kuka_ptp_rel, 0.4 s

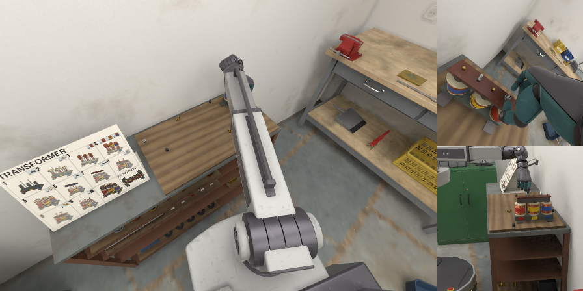R joints 11 91 192 -32 -76 67, 748 -228 171, -2 4 -100, 27 -96 -4, 11, tips 17 26 104, 17 69 105, 7 35 84, -9 31 78, -18 32 70. Torso joints 689. Base. Camera 22 148 837, 54 -18 -82, -32 -95 0

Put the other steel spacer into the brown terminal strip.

PTP_REL {A1 -2.62, A2 0.79, A3 -26.2, A4 5.67, A5 8.37, A6 -16.96}
GRIP(11.2)
SET_middle({middle_x -0.5, middle_y 0.3, middle_z 1.2})
